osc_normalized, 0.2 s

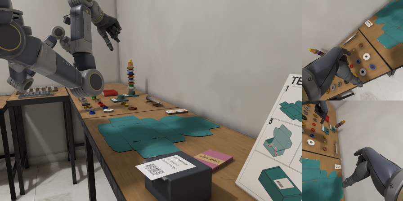R 463 122 1122, 49 5 -87, 46 83 30, 72, tips 15 -12 123, 15 105 124, 6 44 74, -10 40 66, -21 39 60. L 371 443 983, 0 0 -100, -100 0 0, 72, tips 15 12 123, 15 -105 124, 6 -44 75, -10 -40 66, -21 -39 60. Base. Camera 188 -967 1095, 36 91 -20, 93 -37 -3

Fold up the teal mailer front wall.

[-0.024, -0.078, -0.213, -0.234, 0.000, 0.166, -0.49, 0.000, 0.000, 0.000, 0.000, 0.000, 0.000, 0.000, 0.000, 0.000, 0.000, 0.000, 0.000, 0.000, 0.000, 0.000, 0.000, 0.000, 0.000, 0.000, 0.000, 0.000, -0.50, 0.000, 0.000, 0.000, 0.000, 0.000, 0.000, 0.000, 0.000, 0.000, 0.000, 0.000, 0.000, 0.000, 0.000, 0.000, 0.000, 0.000, 0.000]
